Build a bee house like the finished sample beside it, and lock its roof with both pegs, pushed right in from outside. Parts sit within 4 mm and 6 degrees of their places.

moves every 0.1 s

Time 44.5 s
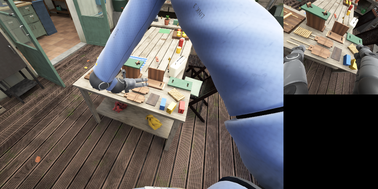C547 R485644404525562575596476488152t500408677i515590678m485590678e517501360

R499499499
B501501499
B504505497
B508510495
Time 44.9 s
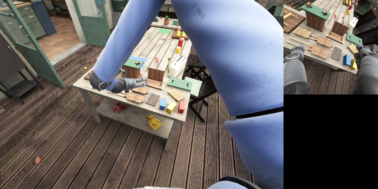C547 R484644404525562575596476488152t500408677i515590678m485590678e517501360

B513516492
B517521489
B521526486
B525530484
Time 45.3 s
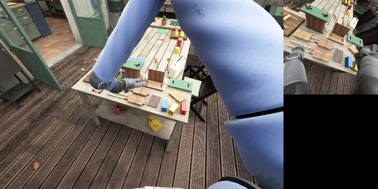C547 R484645405525562575596476488152t500408677i515590678m485590678e517501359

R500498498 B529535481
B532539479
B535543477
B538546476
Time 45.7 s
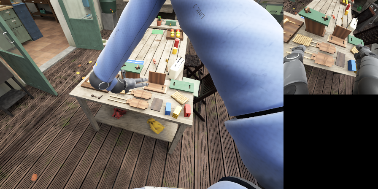C547 R484645404525562575596476488152t500408677i515590678m485590678e518501359

B541549474
B543552472
B546554471
B547556470
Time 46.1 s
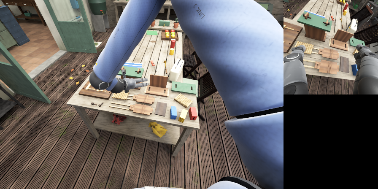C547 R485645404525562575596476488152t500408677i515590678m485590678e519501358

B548557469
B549558469
B549558469
B549558469
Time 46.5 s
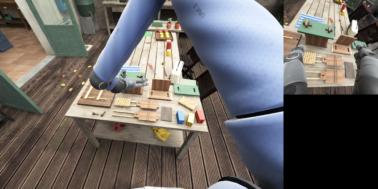C547 R485645404525562575596476488152t500408677i515590678m485590678e519501358

B549558469
B548557469
B546555470
B545553471
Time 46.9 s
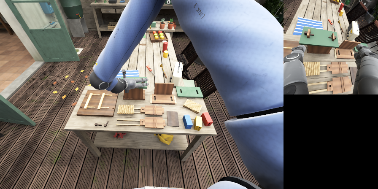C547 R485645404525562574596476488152t500408677i515590678m485590678e519501358

B543551473
B540548474
B537545476
B535542478
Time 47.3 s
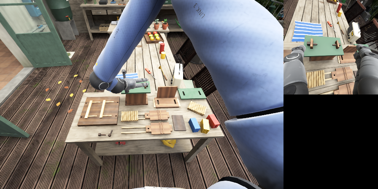C547 R485645404525562574596476488152t500408677i515590678m485590678e519501358

B531538480
B528533482
B523528485
B519524488
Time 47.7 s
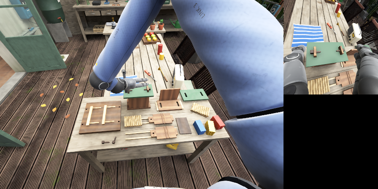C547 R485645404525562574596476488152t500408677i515590678m485590678e519500359

B515519490
B512514492
B507508495
hold
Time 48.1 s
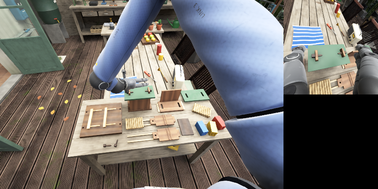C547 R485645404525562574596476488152t500408677i515590678m485590678e518500359

hold
hold
hold
hold
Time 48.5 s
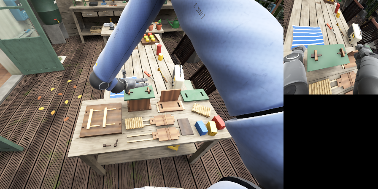C547 R485644404525562575596476488152t500408677i515590678m485590678e517501360

R498500501t500501500i500499500m500499500
R499501510497499502500t500505500i500495500m500495500
R501502521493498504500
R503503535490497506500i500498500m500498500
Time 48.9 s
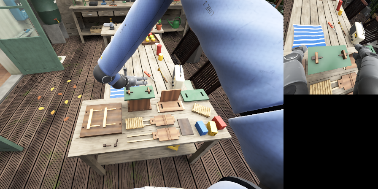C547 R485646410522567571597478490150t500413677i515585678m485585678e525500362

R503505544487495508500t500507502i500495501m500495501
R503507551485494510500t500503501i500498501m500498501e578507512
R503507555485494511500t500511503i500490502m500490502e574512509
R502506556485493512500t500501500i500499500m500499500
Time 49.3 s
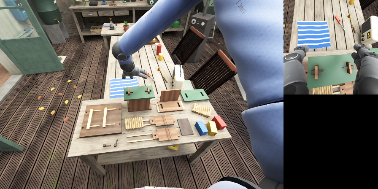C547 R485650431508582556599490500137t500420679i515580680m485580680e552503366

R501506555485493512500t500507501i500494501m500494501e569537510
R501505553486493512500t500493497i500506498m500506498e566555512
R503506548488494511500e556565511
R504505538491495509500e535550507
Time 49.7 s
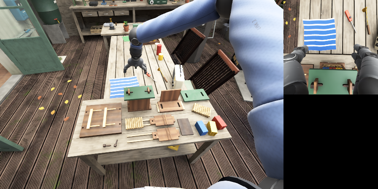C547 R485654452491592539599506509145t500416677i515583679m485583679e575521370

R502503526494496506500e514529504
R499500512497498504500t500499500
hold
hold
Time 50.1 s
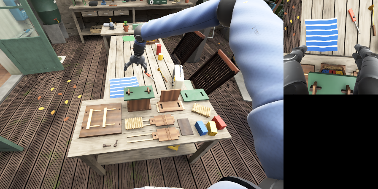C547 R486654456486593535599510512148t500414676i515584678m485584678e580528371

R499498499
hold
hold
hold
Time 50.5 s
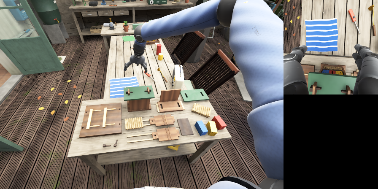C547 R486655457486593535599511512148t500414676i515584678m485584678e580528371

hold
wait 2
R499498498
R498498497
hold
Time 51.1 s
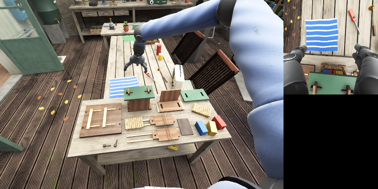C547 R485654456486593535599511512148t500414676i515584678m485584678e580528371

hold
R499498499
hold
R499496496t500501500i500499500m500499500
R499488488501500499500
R499479476502500500500
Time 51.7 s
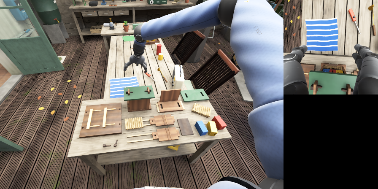C547 R485653454486593535599510512147t500415677i515584678m485584678e580526370

R499473462503500500500
R500474451503499500500
R499481443502499500500
R499489438e517487492
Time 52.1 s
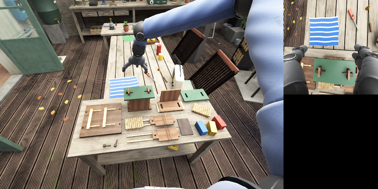C547 R485643436486591540599510513146t500415677i515583678m485583678e589518367

R498496436499499501500e513492494
R498502436e510497496
R498508437498499500500e507500498
R498515438497499499500e500503501
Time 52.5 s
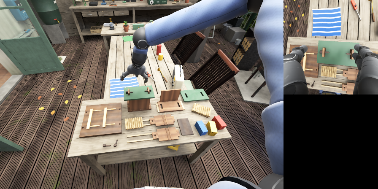C547 R485643410484591539598511514146t500415677i515583678m485583678e594515365

R499524442495499498500
R498533446493500497500
R498541452492500496500
R498546456491500495500e478527512
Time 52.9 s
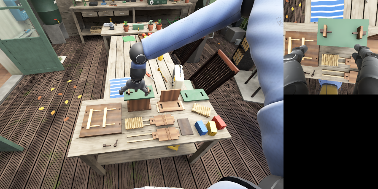C547 R485656388487594532599509513146t500415677i515583678m485583678e589521368

R498548459491500495500e477530512
R498548461491500495500e478532511
R499549461491499495500e478535510
R499548462491499495500e479537509
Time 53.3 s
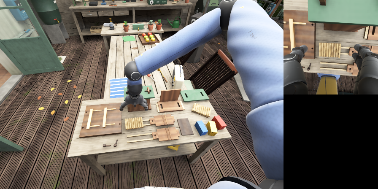C547 R485677371494598519599503513146t500415677i515583678m485583678e578533373

R499545466492500496500e481536507
R499540473494500497500
R499532484497500498500
R499521493499500499500
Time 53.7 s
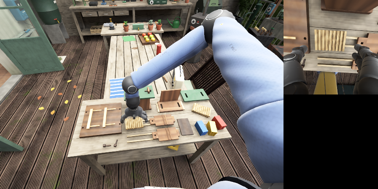C547 R485695360499599511599500513146t500415677i515583678m485583678e571546375

R499510497
hold
hold
R499499499
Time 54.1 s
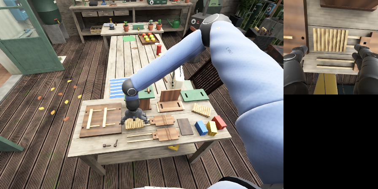C547 R485698360499599511599500513146t500415677i515583678m485583678e570549375

hold
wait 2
R498511499
R497523499500499500500
R498528499
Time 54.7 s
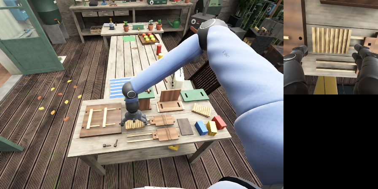C547 R484704360499599510599500514146t500415677i515583678m485583678e569553375

R499523500
R500513498
hold
hold
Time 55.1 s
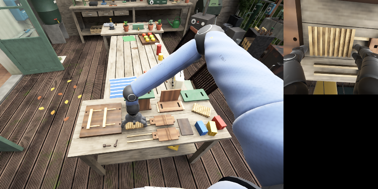C547 R485709360499599510599500514146t500415677i515583678m485583678e569558375

R499499499500500500500
Rt500504500i500496500m500496500
Rt500505500i500495500m500495500
hold
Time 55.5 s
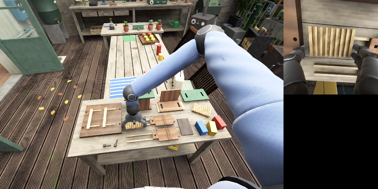C547 R485709360499599510599500514137t500420677i515579678m485579678e569558375

Rt500503500i500496500m500496500
Rt500502500i500496500m500496500
Rt500502500i500496500m500496500
Rt500503500i500496500m500496500
Rt500503500i500496500m500496500
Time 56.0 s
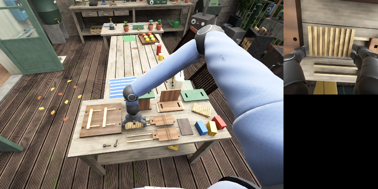C547 R485709360499599510599500514130t500422677i515574678m485574678e569558375

Rt500499500i500501500m500501500
Rt500504502i500497501m500497501
Rt500510502i500493501m500493501
Rt500513502i500490501m500490501
R499497499
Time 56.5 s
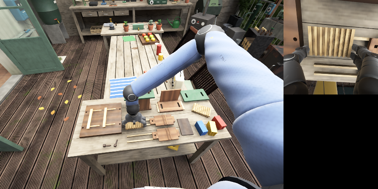C547 R485709360499599510599500514127t500423677i515573678m485573678e569558375

R500486499t500513501i500489501m500489501e503488501
R503473498501500501500
R519467496506500503500
R537471493511500505500
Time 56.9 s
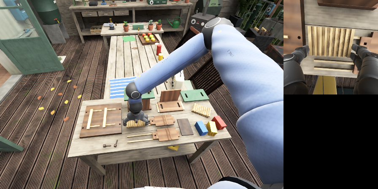C547 R490700359496599516599502514127t500423676i515572678m485572678e574552375

R552481493514500506500
R558492495514500506500e570499483
R561497502512501503500
R562497510509501500500
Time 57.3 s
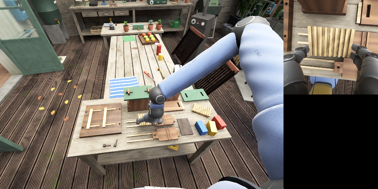C547 R513695360489594533599506514127t500423676i515572678m485572678e600549368

R561497518505501498500
R560497523501502496500e562491470
R557496529497502495500e552483470
R554496535494501496500e546483471
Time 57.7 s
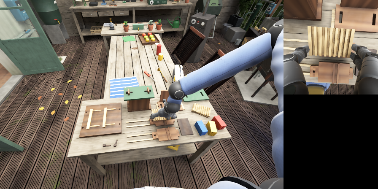C547 R538695371494594533599501513127t500423676i515572678m485572678e626545357

R550496540490501496500e549499467
R546496543486501497500e547519467
R540501543486501498500e534531477
R532506543488500498500e511522493
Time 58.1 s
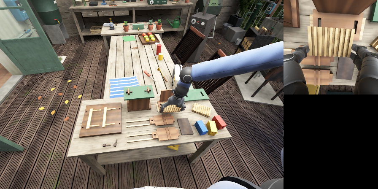C547 R557695388498599515599501512127t500423676i515572678m485572678e643550344

R518510535492500498500e494512506
R506513525e489509510
R499509512e493507506
Re499505502
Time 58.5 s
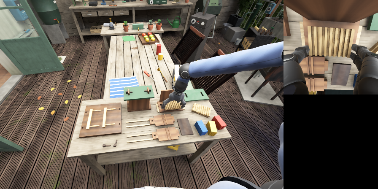C547 R560700397499600510599500512127t500423676i515572678m485572678e641553346

hold
hold
hold
hold
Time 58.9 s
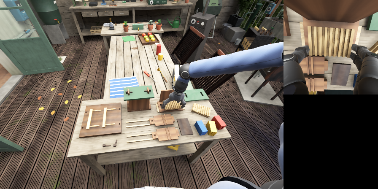C547 R560700397499599510599500512127t500423676i515572678m485572678e641553346

hold
hold
hold
R499504505
R498509510
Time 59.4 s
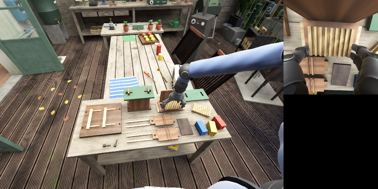C547 R560701398499599510599500512127t500423676i515572678m485572678e640554347

R497512513501499500500
R496512511
R498511507
R499508502
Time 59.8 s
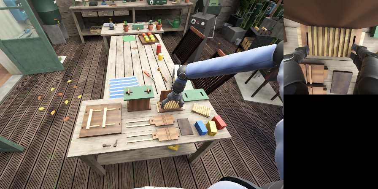C547 R559706403499599511599500513127t500423676i515572678m485572678e637557349

R500504500
R499501498
hold
hold
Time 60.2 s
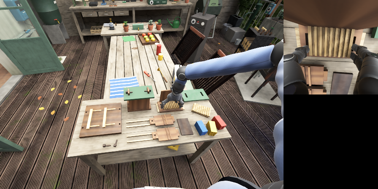C547 R559707403500599511599499513127t500423676i515573678m485573678e636558350

Rt500510502i500493501m500492501
Rt500503501i500498501m500497501
Rt500499500i500501500m500501500
Rt500498500i500502500m500502500
Rt500497500i500503500m500504500
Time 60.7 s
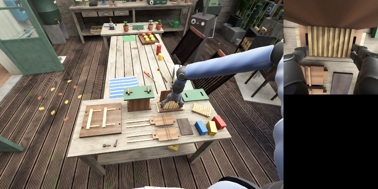C547 R559707403500599511599499513131t500421676i515574678m485574678e636558350

Rt500496500i500504500m500505500
Rt500492500i500510500m500511500
Rt500495500m500513500
Rm500512500
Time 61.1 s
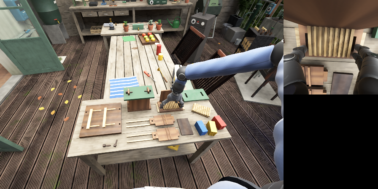C547 R559708403499599511599499513149t500413676i515584678m485586678e636558350

hold
Rm500502500
Rm500499500
Rm500497500
Rm500497500
Rm500496500
hold
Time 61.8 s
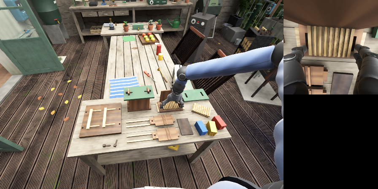C547 R559708403499599511599500513150t500414676i515585678m485587677e637558349

Rm500497501
R499497499m500497501
R500486497t500504502i500497501m500495502
R501472496t500509503i500493502m500492502e510485494
R506456495503502500500t500513504i500490503m500490503
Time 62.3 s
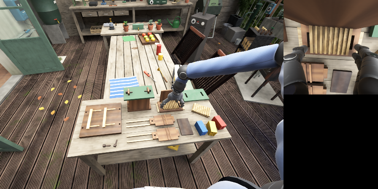C547 R560703402499599511599500513143t500417678i515583679m485582679e639555348

R513447494506504500500t500497499i500502499m500502499e525473480
R526447492508507499500t500494497i500504498m500505498e533474471
R537453492510511499500t500492497m500506498
R549471491512514498500
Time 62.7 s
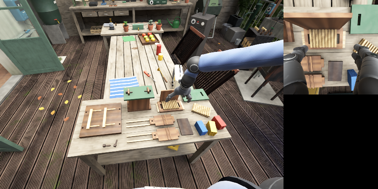C547 R570682400501597523600498503144t500416677i515582678m485583678e652544336

R559488491512516499500
R563502491509518500500e540510453
R563509491504518501500e534511455
R561515492498517502500e525509465
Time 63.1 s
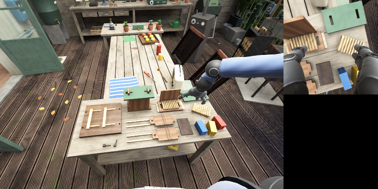C547 R595681397508594533598500478146t500415676i515583678m485583678e668547317

R558521493492516504500e517509476
R551524495489514504500e508507488
R542526495489512503500
R526523497493508502500e501514501
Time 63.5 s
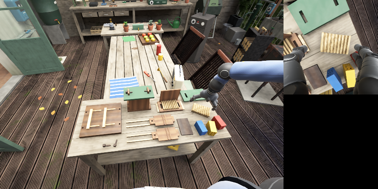C547 R617692395508598519591501459146t500415676i515583678m485583678e673551311

R512520498497504501500
R503512497499501500500e500513500
Re500510499
hold
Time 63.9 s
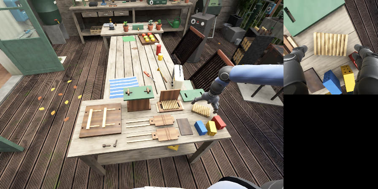C547 R620698394507599515589500455146t500415676i515583678m485583678e673556310

hold
hold
hold
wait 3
R499498500
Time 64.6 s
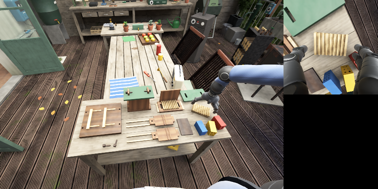C547 R620698394508599515590500455146t500415676i515583678m485583678e673556310

hold
hold
hold
R498509498500499500500
R498521498
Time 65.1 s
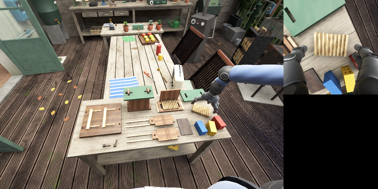C547 R620699395507599516590500456146t500415676i515583678m485583678e673556311

R498526498500499499500
R499522499
R499513499
hold
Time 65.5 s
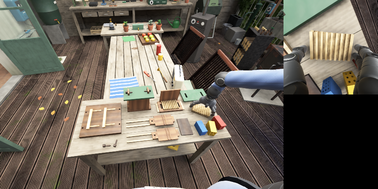C547 R620709394508598515590499457146t500415676i515583678m485583678e671560314

hold
hold
Rt500506500i500495500m500496500
Rt500507500m500495500
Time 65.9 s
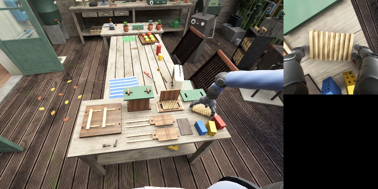C547 R620709394508598516590499457144t500416677i515582678m485583678e671560314

Ri500495500
Ri500495500m500496500
Rt500501500i500495500m500496500
Rt500501500i500495500m500496500
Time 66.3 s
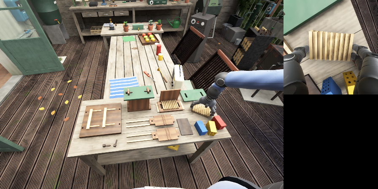C547 R620709394508598516590499457131t500422677i515575678m485576678e671560314

Rt500503500i500499500m500496500
Rt500498500m500496500
Rt500500501i500499500m500501500
Rt500505501i500495501m500497501
Rt500511502i500491501m500493501
Rt500514502i500489502m500490502
R499496499i500489502
R498484499t500514501i500488501m500490501e503494497
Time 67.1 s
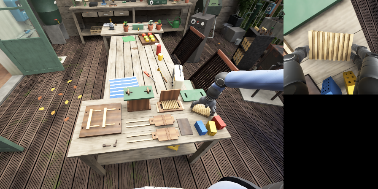C547 R620708394508598515590499457127t500423677i515573678m485573679e671560314

R495472499501499500500t500514502e504488495
R478466500506494498500
R459469500511489496500
R443479501512485495500
